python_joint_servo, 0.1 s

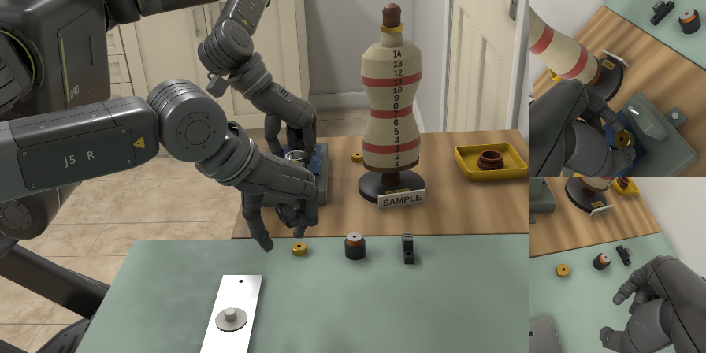R joints 116 80 -109 113 94 -50 -3, 473 -324 103, 0 0 -100, 82 57 0, 17, tips 15 24 124, 15 70 126, 7 43 74, -10 41 66, -22 39 60. L joints 105 14 -103 111 53 -78 94, 466 -45 60, -1 1 -100, -98 18 1, 9, tips 16 -29 124, 15 -62 125, 6 -44 70, -9 -40 61, -21 -39 55. Torso joints 185. Base. Camera 559 -919 518, -15 86 -48, 99 11 -10
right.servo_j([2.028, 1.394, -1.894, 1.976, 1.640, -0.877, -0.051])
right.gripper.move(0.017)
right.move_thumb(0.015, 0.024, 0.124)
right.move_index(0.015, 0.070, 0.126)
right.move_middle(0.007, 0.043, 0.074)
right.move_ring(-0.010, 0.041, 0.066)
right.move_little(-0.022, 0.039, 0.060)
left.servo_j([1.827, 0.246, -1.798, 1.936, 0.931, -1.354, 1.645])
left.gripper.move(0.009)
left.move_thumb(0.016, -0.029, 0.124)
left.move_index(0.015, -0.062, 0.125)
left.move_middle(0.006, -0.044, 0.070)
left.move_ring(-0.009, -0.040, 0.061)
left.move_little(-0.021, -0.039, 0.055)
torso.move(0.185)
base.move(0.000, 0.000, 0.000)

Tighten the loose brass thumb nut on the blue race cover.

right.servo_j([2.028, 1.395, -1.894, 1.975, 1.640, -0.877, -0.052])
right.move_index(0.015, 0.069, 0.126)
right.move_middle(0.006, 0.043, 0.074)
right.move_ring(-0.010, 0.041, 0.065)
right.move_little(-0.021, 0.039, 0.060)
left.servo_j([1.845, 0.385, -1.828, 1.945, 1.007, -0.962, 1.099])
left.gripper.move(0.000)
left.move_thumb(0.015, -0.040, 0.122)
left.move_index(0.017, -0.051, 0.122)
left.move_middle(0.006, -0.044, 0.067)
left.move_ring(-0.009, -0.040, 0.059)
left.move_little(-0.021, -0.039, 0.054)
